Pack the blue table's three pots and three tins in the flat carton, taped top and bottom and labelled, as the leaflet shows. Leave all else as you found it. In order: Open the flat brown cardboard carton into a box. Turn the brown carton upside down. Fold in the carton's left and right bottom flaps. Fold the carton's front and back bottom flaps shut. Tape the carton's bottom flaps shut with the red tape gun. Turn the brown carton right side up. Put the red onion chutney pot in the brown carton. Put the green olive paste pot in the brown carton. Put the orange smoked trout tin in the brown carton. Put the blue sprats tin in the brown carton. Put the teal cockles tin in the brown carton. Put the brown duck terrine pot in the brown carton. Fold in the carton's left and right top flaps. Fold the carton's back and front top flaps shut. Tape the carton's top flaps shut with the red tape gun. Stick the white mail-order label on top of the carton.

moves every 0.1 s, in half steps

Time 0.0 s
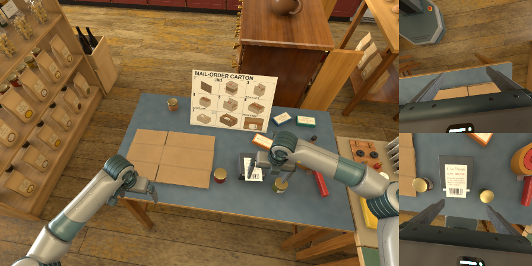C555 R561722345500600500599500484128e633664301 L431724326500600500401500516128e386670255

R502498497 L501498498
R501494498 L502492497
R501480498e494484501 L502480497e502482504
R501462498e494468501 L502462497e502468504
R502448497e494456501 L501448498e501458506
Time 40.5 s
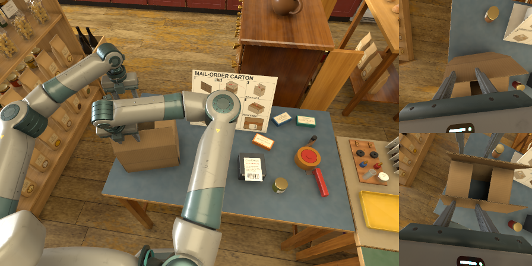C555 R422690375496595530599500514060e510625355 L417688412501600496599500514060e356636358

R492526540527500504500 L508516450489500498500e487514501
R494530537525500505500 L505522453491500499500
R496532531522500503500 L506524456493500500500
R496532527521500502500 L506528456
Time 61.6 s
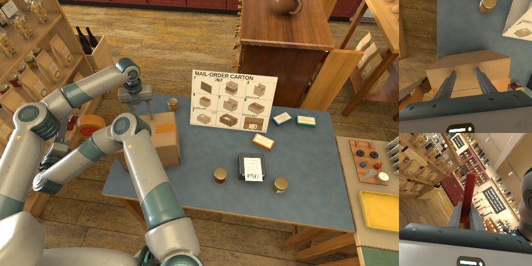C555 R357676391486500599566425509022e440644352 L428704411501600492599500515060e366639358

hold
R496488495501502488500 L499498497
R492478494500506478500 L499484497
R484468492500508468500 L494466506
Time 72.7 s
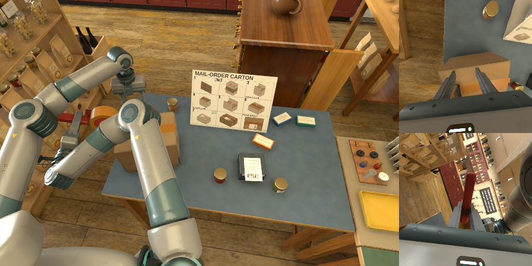C555 R372671393492503600545411506022e447631353 L424697415501600491599500514060e366635358

R421504485 L537546470
R432502486498498506500 L518540483e506514502
R447502489498498506500 L504526493e504506501
R461502493499498504500 L502514497e503504499
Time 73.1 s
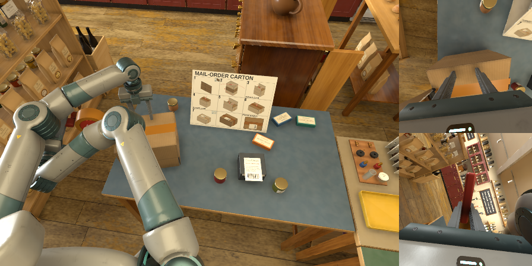C555 R359672391492503600544410506022e436634349 L428704412501600491599500514060e366637358

R475506495499500504500 L502510497e504510501
R487510498 Le504512501
R498516499
R506520499501500496500
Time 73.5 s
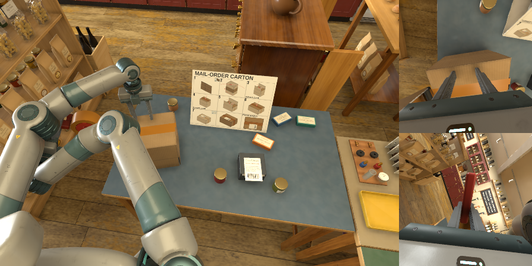C555 R355675390492503600546412507022e433637348 L428704412501600492599500514060e366637358

R510526500
R512530501501500498500
R516534501501500503500
R522530503500500507500
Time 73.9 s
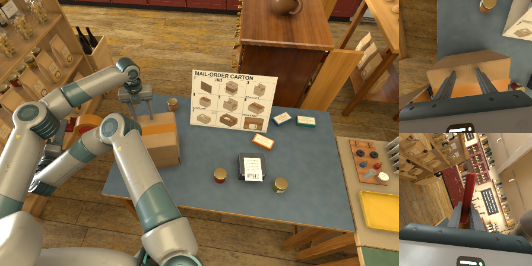C555 R356679390491503600547412507022e434641349 L428704412501600492599500514060e366638358

R535508505498500518500
R550482508495502528500e553504526
R565460510494502537500e572494532
R573450511495502540500e580490532
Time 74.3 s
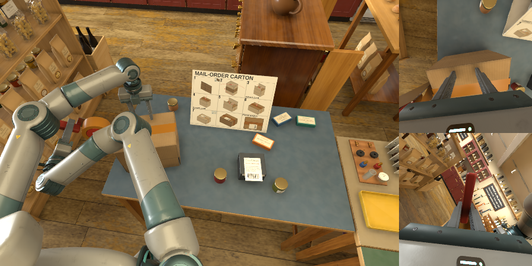C555 R363680391491505599564424510022e442643353 L428704412501600492599500514060e366638358

R571450509495500540500e584490530
R562454508496500534500e569496523
R534470504e540496512
R502488501503502499500e500496500
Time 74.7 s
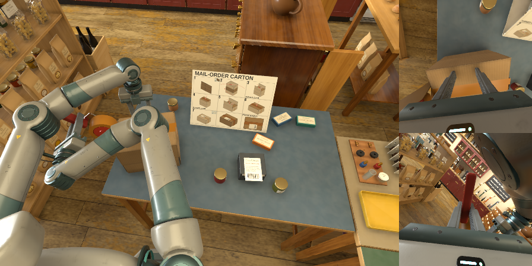C555 R373673393489506599581442512022e454643357 L428704412501600492599500515060e366638358

R460504492505500479500e451496484
R430514486506500470500e424494473
R419518484504500469500e416498467
R428518485505500472500e429498469
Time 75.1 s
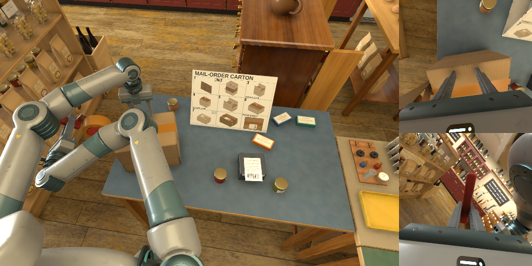C555 R363675391491505599572431510022e443643353 L428704412501600492599500515060e366637358

R456508490
R482502495501498491500
hold
hold
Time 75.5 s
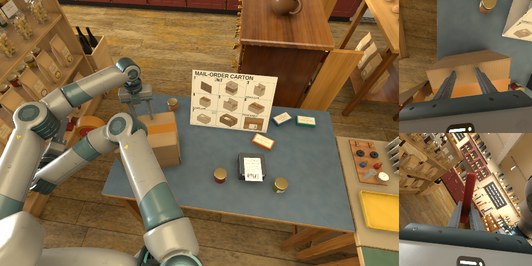C555 R357677390491505599566426510022e437643351 L428704412501600492599500515060e366638358

hold
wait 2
R504496498
R507496497
hold
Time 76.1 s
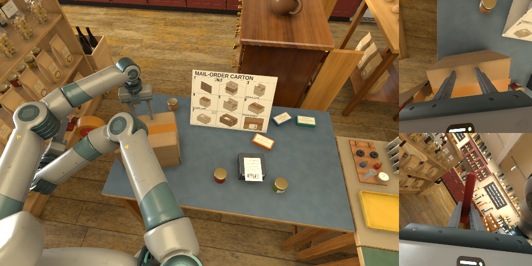C555 R358677390490505599566426510022e438643351 L428704412501600492599500515060e366638358

R506498499
hold
hold
hold
R495486497503500488500 L501496496497500501510
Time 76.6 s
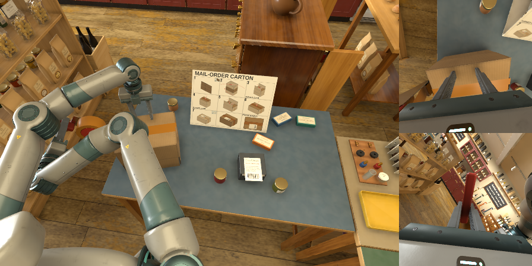C555 R358677390490505599566426510022e438643351 L428704412501600492599500515060e366638358

R487474494504500476500 L499480497
R481462492506498466500 L490462508
R481460489507498461500 L481444521e518474495
R490470490507498461500 L469440535e526474494
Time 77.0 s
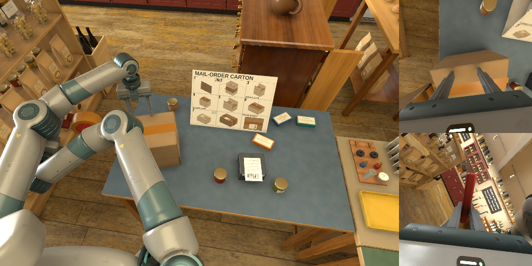C555 R355672390491504599552415508022e434636349 L427699414501600491599500515070e367635358

R505486496506500466500 L458444544e533478494
R543498505504500473500 L449456540502498501500
R580500513503500481500e555476523 L444464530
R613498519502500487500e586470534 L442472518
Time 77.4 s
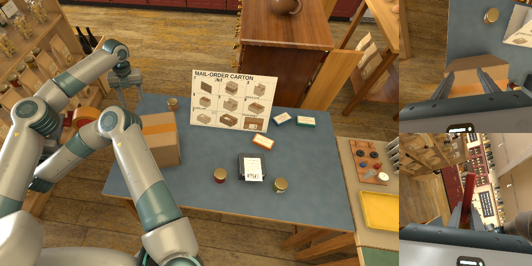C555 R360671390491503600537407506022e438631349 L418690421501600491599500515070e369631357

R629496520e602468535 L443476510500500500500
R641492520e616472535 L447480500
R646488519502502501500e626474532 L454486493
R650484522499502504500e635476526 L458492486499496497500
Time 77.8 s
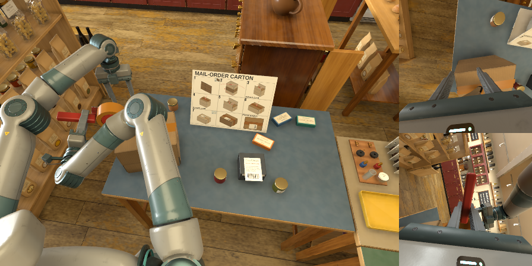C555 R384670394490503599535406506022e458625355 L408687423502600491599500515070e362629357

R648478520499504509500e637478518 L461500479496490492500
R639462517494510520500e636480510 L463512463485474480500
R628442511490516532500e633484503 L463526448475458466500
R624430509486522546500e635490497 L461534437467446456500
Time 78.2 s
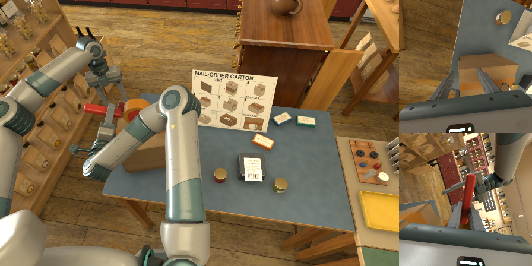C555 R410665398494506600547412508022e482621357 L401689418514598485595491529070e346632356

R628428507486526553500e637494491 L457538432465440452500
R635432507484528559500e639502483 L459540431464440449500
R641438506483528561500e639476466 L463540434464440449500
R645450507483528564500e641456448 L467540439463440451500
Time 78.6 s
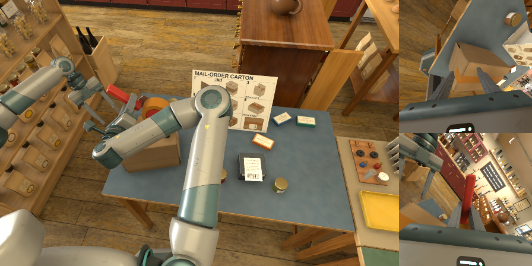C555 R433653399507517598576436506022e508620354 L394696407549584477572476565070e317647348

R648460506483530564500e646470442 L469542443463442451500
R651476506481530564500e650508440 L475548447465442452500
R651490506481530564500e654538437 L485554451467444453500
R650508507481530564500e651554431 L500562457468446454500
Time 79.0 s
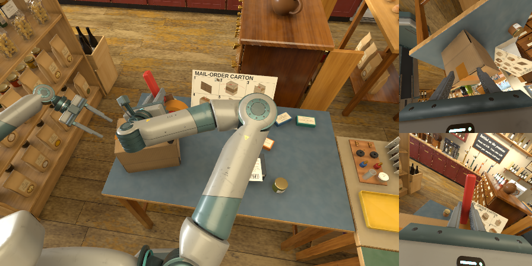C555 R456648400513531594595468497022e535618343 L389704398575564483541476588070e295664333

R648522506481530564500e642562422 L511566462468446454500
R645534507481528564500e634570412 L521570466469448457500
R641546506482528563500 L525568471472452459500
R635558504481526560500 L527560475476458464500
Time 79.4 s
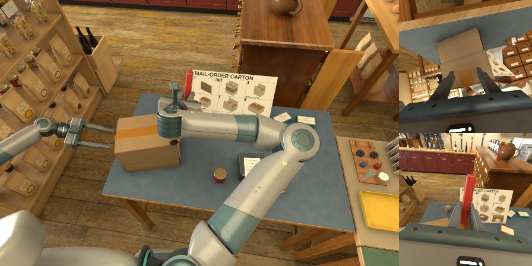C555 R483653402513548587598508481022e560631327 L391716392592540500505488599070e284680317

R627568501482526558500 L522548481482468473500e494582448
R614576502483524554500 L513528487490480483500
R601580501484522549500
R587580501484520545500
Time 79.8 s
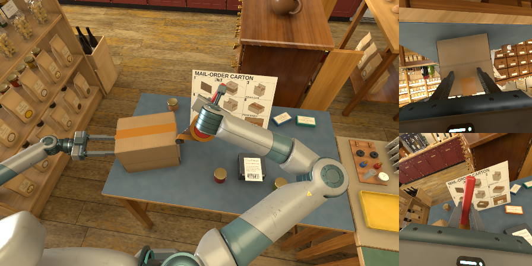C555 R508668403505561579582542462022e576643308 L394724389595526515485500599070e282691310

R578582499486518542500
R569580498488518540500
R569580494488520540500
R584574482487532537500
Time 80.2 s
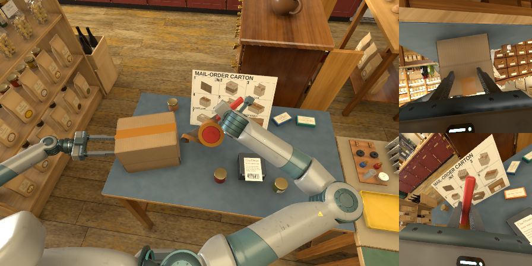C555 R521684403498568574564558449022e583651294 L395724389595526515485500599070e282691310

R605570467486546534500
R620564455484558530500
R627562448483566532500
R628562447483568532500
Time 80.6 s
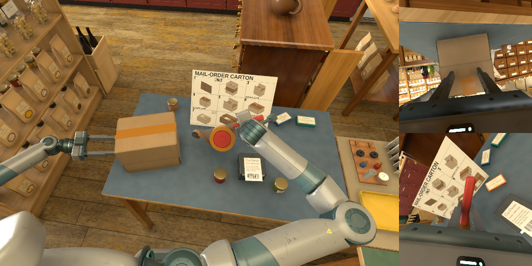C555 R542697396506574567530563428022e587653282 L395724389595526515485500599070e282691310

R629562445483568532500
R629562445481568531500
R627562444481568531500
R622560445484566530500
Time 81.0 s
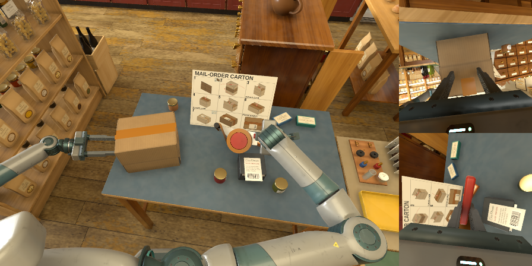C555 R566709387517583553484556418022e589653273 L395724389595526515485500599070e283691310

R616558446485564529500
R616556446485564529500
R619558445484566530500
R621560442486568532500
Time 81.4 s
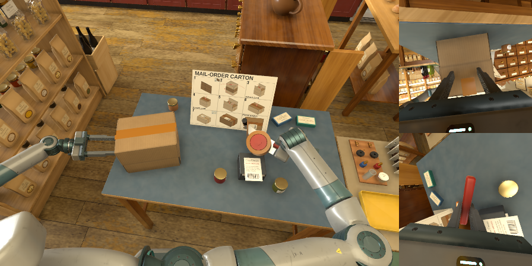C555 R588721377520591537443541429022e590653269 L395724389595526515485500599070e283691310

R621560442486568532500
R620558444486568532500
R619558445484568530500
R617558444485568529500e492512543 Le503504502
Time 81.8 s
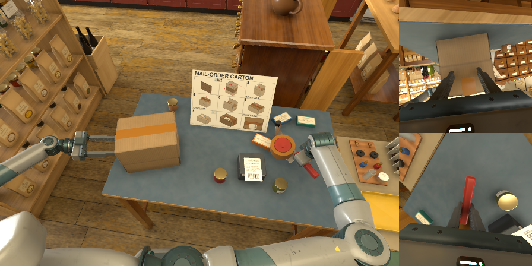C555 R607732368515597521415523454022e590655270 L395724389595526515485500599070e283691310

R614558446486566527500e490516554
R598556455490558525500e487520561
R578556463492546519500
R546556478496528509500
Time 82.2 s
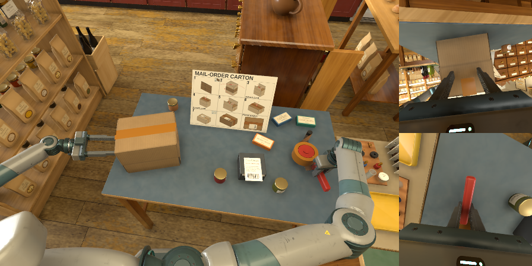C555 R629745358501600507400502493022e587658281 L395724389595526515485500599070e283691310

R519554489
R502540497
R496526495
hold
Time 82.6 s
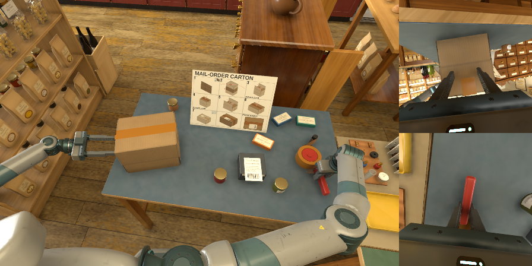C555 R632753358502599510400502499022e587661282 L394724389596526515485500599070e283691310

hold
hold
hold
hold
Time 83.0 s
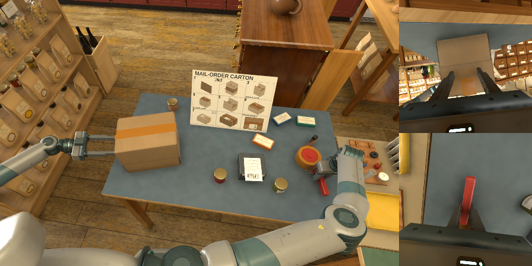C555 R632753358501600510400501499022e587662283 L395724389595526515485500599070e283691310

hold
hold
hold
L497498501
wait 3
R498494499501500498500
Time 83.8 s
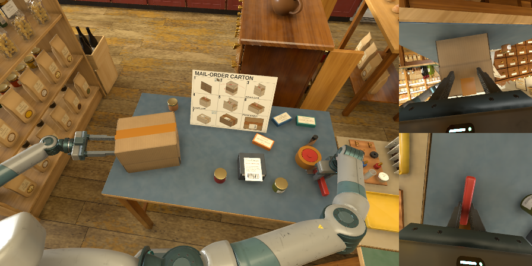C555 R632753358501600510400501499022e587662283 L394724389595526515485500599070e283691310

hold
hold
L498498496
R497494498501500498500
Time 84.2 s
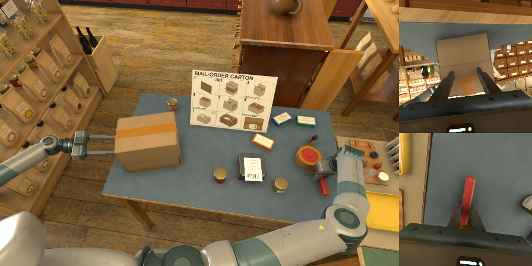C555 R632753358501600510400501499022e587661282 L395724389595526515485500599070e283691310

hold
hold
hold
R499494497500500500540
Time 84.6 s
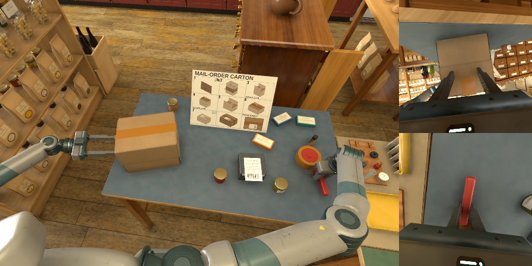C555 R632753358502600510400502499023e587661282 L395724389595526515485500599070e283691310

R498498496499500502540
R495504497495498504533
hold
hold
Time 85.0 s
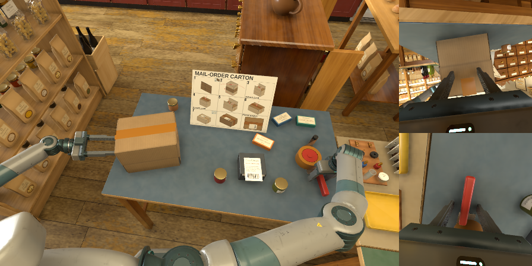C555 R631754358500600507400500498070e586662284 L395724389595526515485500599070e283691310

R499486497498500499500
R499466497
R498440496500500500500
R494420498499498502500
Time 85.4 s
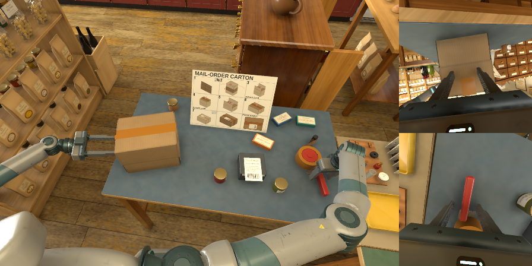C555 R632748357500600507400500498070e587661283 L395724389595526515485500599070e283691310

R476420503499480504500
R447434510499456509500
R424452516501436513500
R411466517502426516500
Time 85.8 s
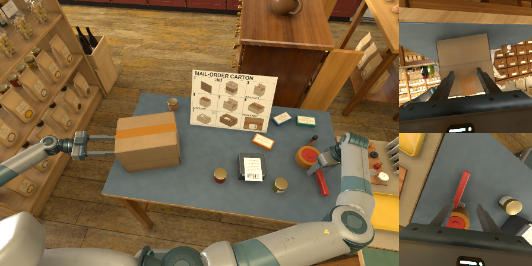C555 R622737360493600506405495470070e587657281 L395724389595526515485500599070e283691310

R406472521505422518500
R401476522507418519500
R401478522511418519500
R403480521513420521500
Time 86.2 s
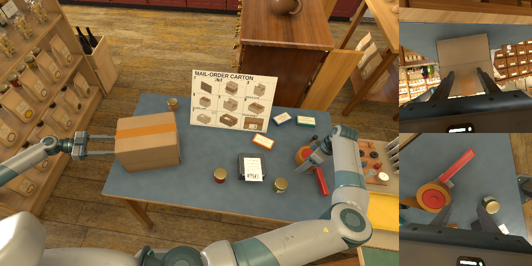C555 R605733364479598504432488427070e587657283 L395724389595526515485500599070e283691310

R403482521515422520500e493498524
R399482524517422521500e490502529
R398480525521420522500e490502529
R398480525525418524500
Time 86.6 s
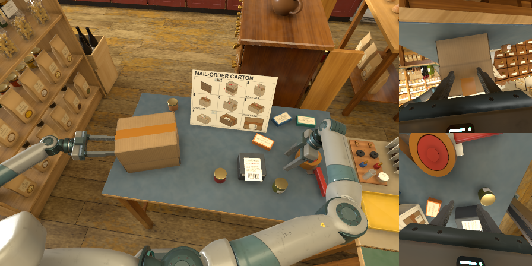C555 R587730369466594501477493403070e586657287 L395724389595526515485500599070e283691310

R401482522528422523500
R402482523529426522500
R405482523530428523500
R402482523534426525500
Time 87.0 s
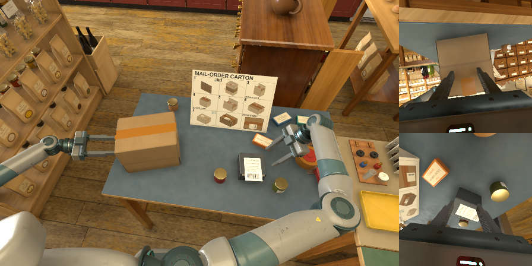C555 R570727374453588498525511404070e584659291 L395724389595526515485500599070e283691310

R399484524538426526500
R398482525541426525500
R401484525543430526500
R405484523543434526500
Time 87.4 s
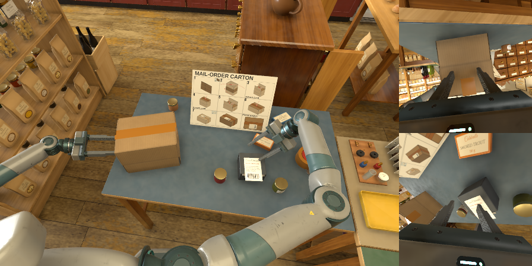C555 R552725379441581495560540430070e582663297 L395724389595526515485500599070e283691310

R405488523545436526500
R402488523550436526500e479520534
R401492522553438529500
R401494522555438530500
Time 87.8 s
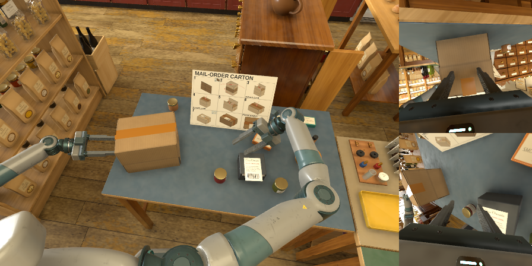C555 R535723384430571493570566474070e578666302 L394724389595526515485500599070e283691310

R403496521555442530500
R405496523556446528500
R408498522557450529500
R403498521561450532500
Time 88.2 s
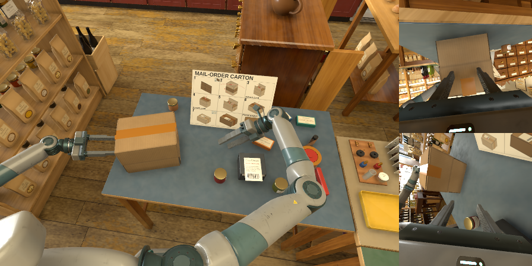C555 R518723388421561491558578524070e574673308 L394724389595526515485500599070e283691310

R404500520564452531500e464542539
R406500521564454531500
R408500522565458529500
R406502521565458532500
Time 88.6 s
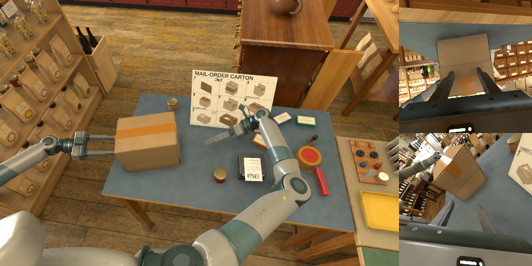C555 R501724393413549489530568567070e567681315 L394724389595526515485500599070e283691310

R405500523570460533500
R402500523571464534500
R405500523571468534500e442552536
R409500520570470533500e439548536
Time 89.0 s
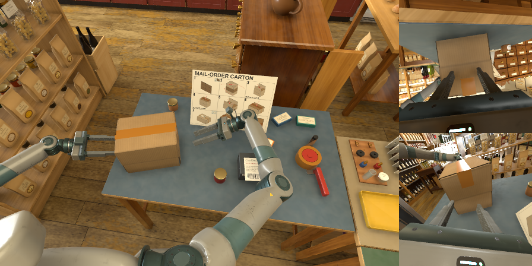C555 R485724397408537487503539592070e558691321 L394724389595526515485500599070e283691310

R419500520565476529500e440544535
R428500517557480526500e443540527
R450500510540488520500
R473498504522494510500
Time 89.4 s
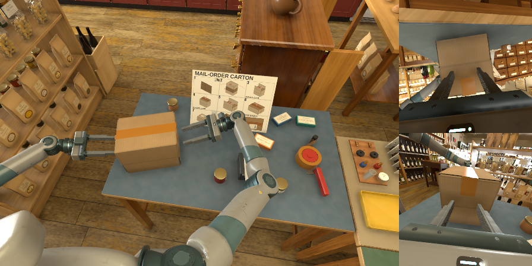C555 R472724401405526485485502599070e548698326 L394724389596526515485500599070e283691310

hold
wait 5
R499498497
hold
hold
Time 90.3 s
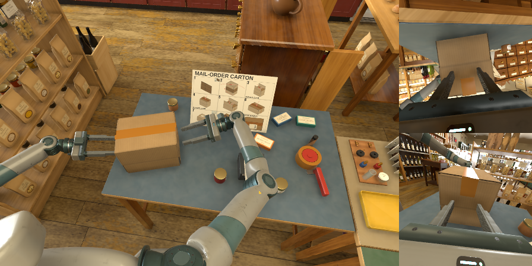C555 R471725401404526486485500599070e548699326 L394724389596526515485500599070e283691310

R488498497 L510498500
R476498496500498500500 L519498501e513514509
R470498494 L525498502e517518511
R472496495 L525498502498498499500e518520510
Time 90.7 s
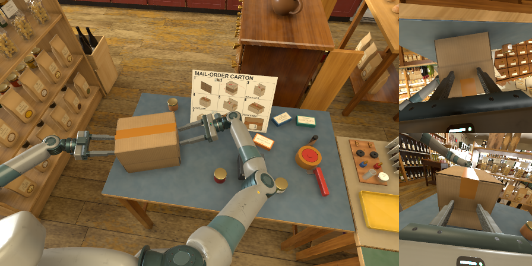C555 R467725401405526485484500599070e547700327 L397724390596526515485500599070e284693311

R479494495496500499500 L521494502496498499500
R486488495490500500500 L513488502491500496500
R488476497477500501500 L511474505478500493500
R488464499463498501500 L509462508466498486500
